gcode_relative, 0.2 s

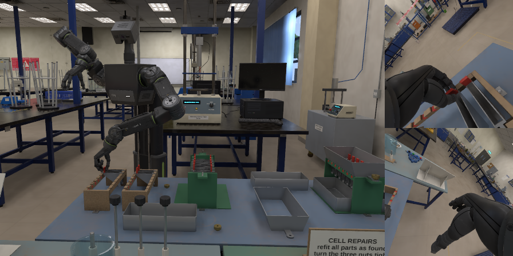R 410 -25 496, 0 0 -100, 100 0 0, 81, tips 13 -10 103, 18 89 104, 3 90 105, -11 90 102, -24 88 86. L 411 163 110, -7 11 -99, -51 85 13, 8, tips 12 -28 104, 20 -49 105, 6 -49 105, -8 -34 55, -18 -33 50. Base. Camera 1379 1298 562, -83 -53 -17, -54 84 1

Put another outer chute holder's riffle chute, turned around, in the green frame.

T2 G91 G1 X0.0 Y0.0 Z0.0 A0.0 B0.0 C0.0 S1.9
T2 M100 (thumb) 0.0 -1.3 0.0
T2 M100 (index) 0.0 2.2 0.1
T2 M100 (middle) 0.0 3.3 0.1
